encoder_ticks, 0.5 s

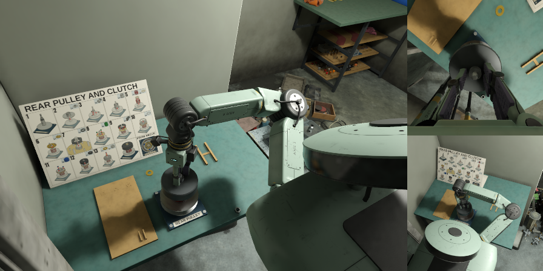R joints 40 113 -62 124 -55 98 48, 511 167 1012, -1 0 -100, 69 -72 -1, 36. Torso joints 611. Base. Camera 51 379 1699, 60 -37 -71, -46 -88 7
2508,3330,1346,3455,1424,3168,2592,36,611,0,0,2048

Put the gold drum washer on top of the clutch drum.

2478,3349,1345,3362,1425,3209,2532,36,611,0,0,2048
